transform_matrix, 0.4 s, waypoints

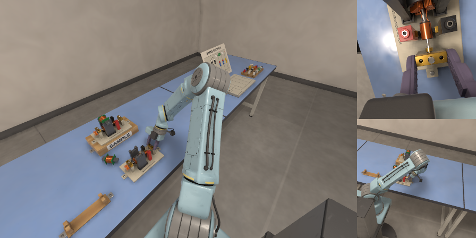R 431 -184 829, 0 51 -86, 100 1 0, 39. Base. Camera -7 122 1459, 51 -57 -65, -75 -66 0
matrix: -0.008 1.000 -0.003 0.431 0.862 0.009 0.508 -0.184 0.508 0.001 -0.862 0.829; gripper: 0.039
base: 0.000 0.000 0.000

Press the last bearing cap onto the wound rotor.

matrix: -0.007 1.000 -0.007 0.431 0.862 0.010 0.506 -0.183 0.506 -0.002 -0.862 0.822; gripper: 0.030
